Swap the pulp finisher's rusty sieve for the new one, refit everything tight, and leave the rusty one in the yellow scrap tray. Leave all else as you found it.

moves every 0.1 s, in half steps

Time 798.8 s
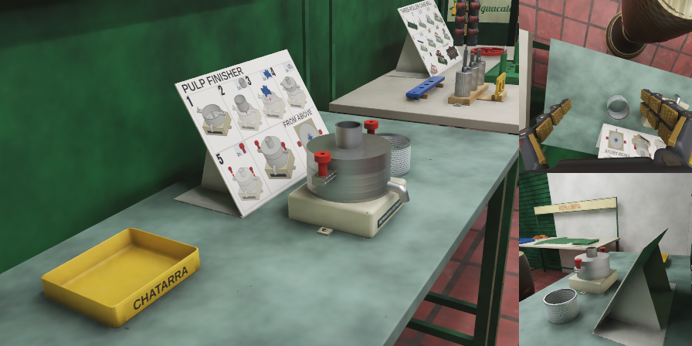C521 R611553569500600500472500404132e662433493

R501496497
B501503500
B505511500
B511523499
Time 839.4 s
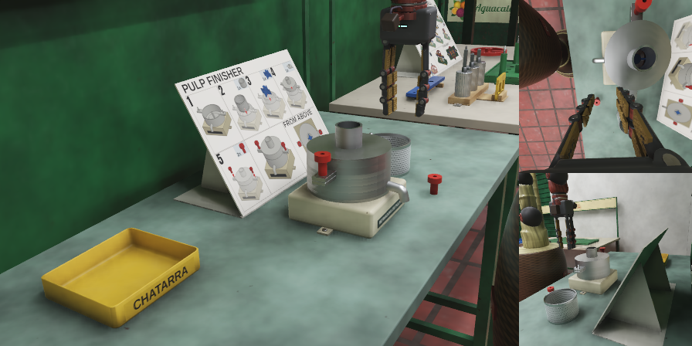C521 R567572515501600501417500555046e614437447

R407460437499602503500
R399472431499598503500
R389480426499596503500
R385494423499584503500
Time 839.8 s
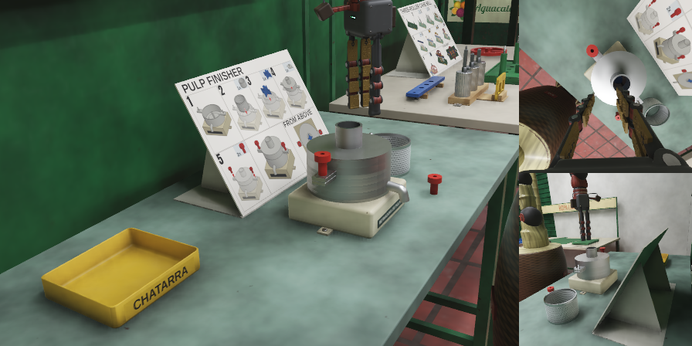C521 R544566500502600501479499598046e609436444

R385510423499568504500
R404526434497544505500
R427540450497522503500
R459544471
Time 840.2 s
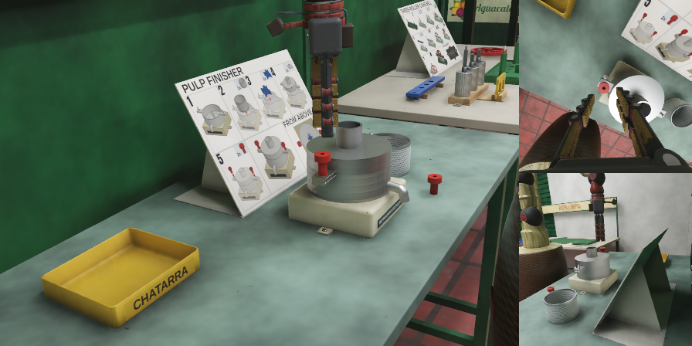C521 R527571488502600501506499600046e599439445

R484542488
R499526498
R504510501
hold
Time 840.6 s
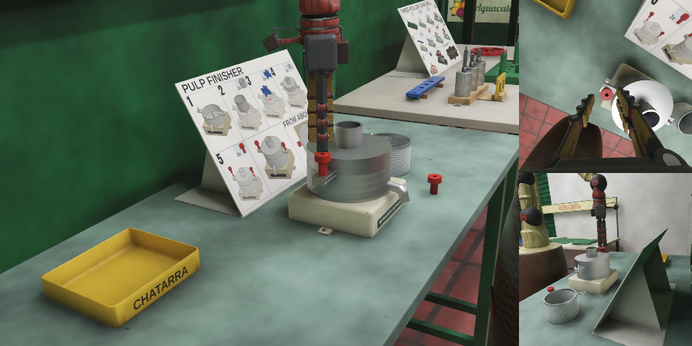C521 R525577487501600500506500600046e595441446

R502498499
hold
hold
hold
hold
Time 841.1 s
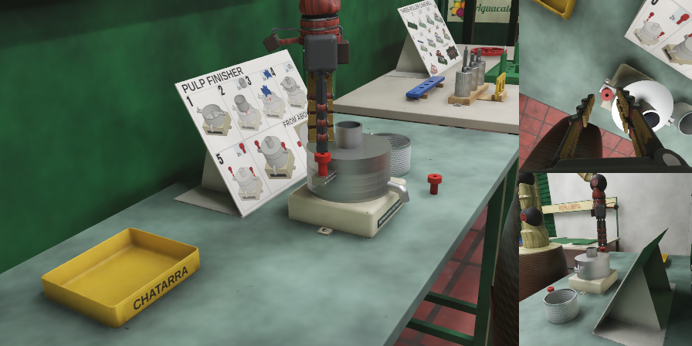C521 R524577487501600500506500600046e595441446

hold
hold
R503498501
Re489492506
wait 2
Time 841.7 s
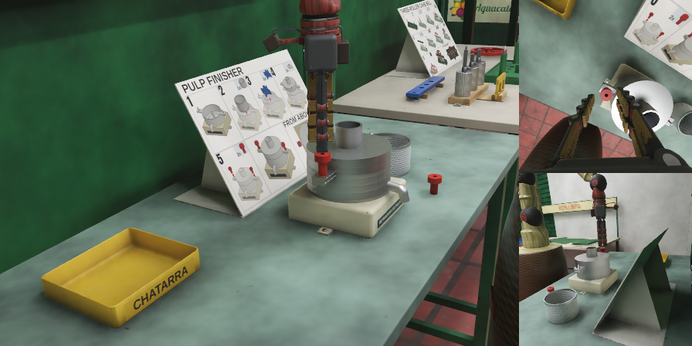C521 R524577487501600500506500600046e594441447

hold
R504500501500488500500
R504506501500474500500
R504516501500466500500
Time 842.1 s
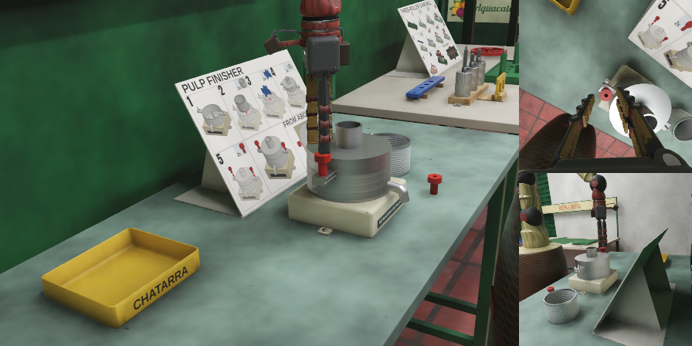C521 R525578487501600500494500600046e594441447

R503522501500466500473
R503524501501476502500
R503520501
R504512499
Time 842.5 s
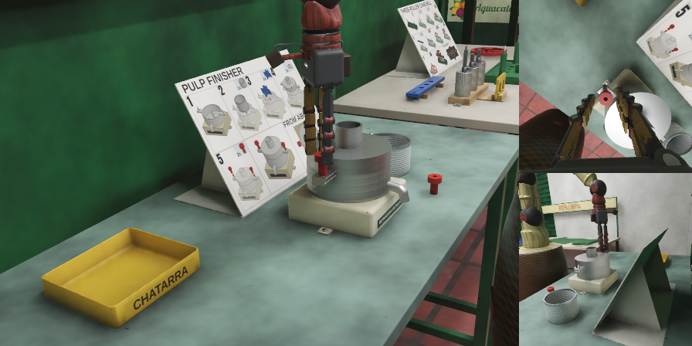C521 R525583488500600500481500598043e592443448

hold
hold
hold
hold
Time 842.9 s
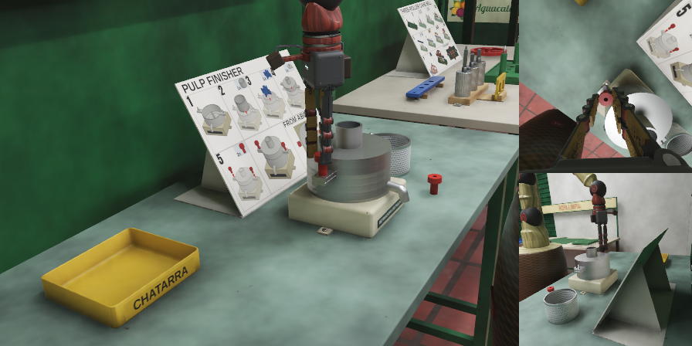C521 R525584488500600500481500598028e592443449

hold
hold
R502496499500456500500
R502496499499412498500
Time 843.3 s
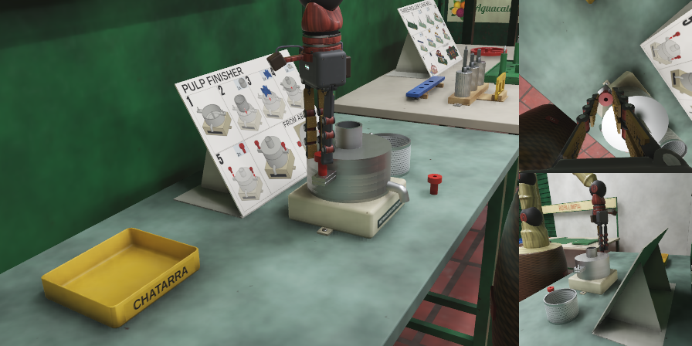C521 R525584488500600500462500592027e592443449

R502496499499388498500
R502496499499386498500
R502496499500384500500
R500496500499384498500
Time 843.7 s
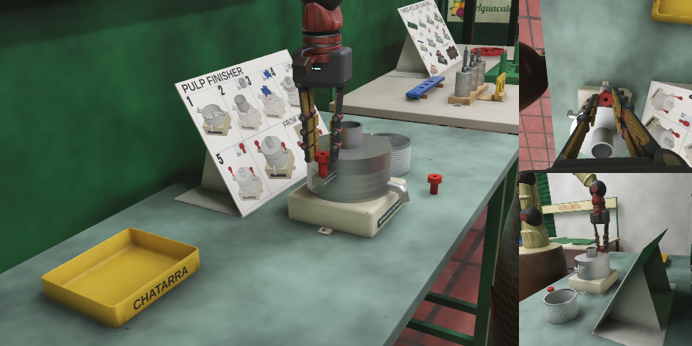C521 R525584488500600501411500545027e592443449

R500498500499384498500
R500498500499384498500
R500498500499384498500
R500498500499382498500
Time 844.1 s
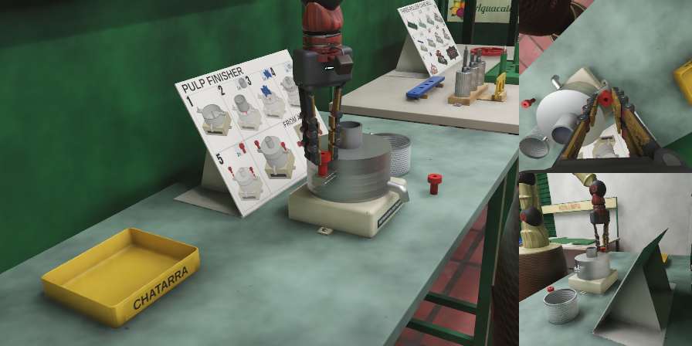C521 R525584488500600500406500465027e591443449

R499498498499382498500
R499498498499384498500
R501498497500384500500
R501498497502384499500
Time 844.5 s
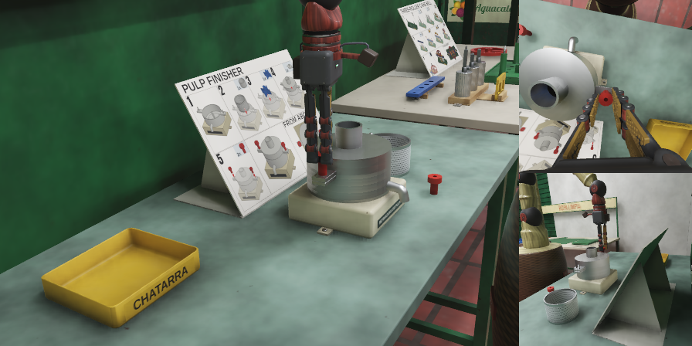C521 R525584488500600500473500404027e591443449

R501498497502384499500
R501498497500382500500
R501498497500382500500
R501498497502384499500
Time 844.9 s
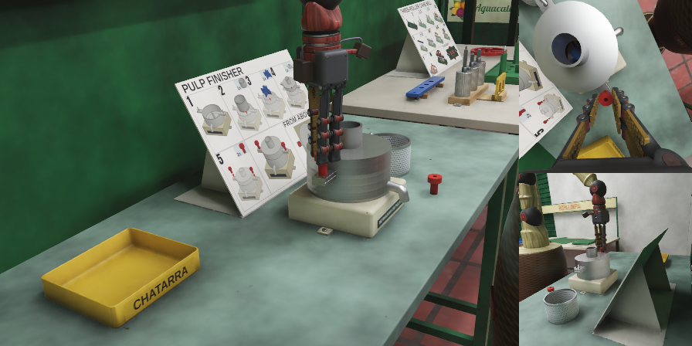C521 R525584488500600500553500415027e591443449

R503498497502384499500
R503498497500384500500
R503498497499384498500
R503498497499384498500
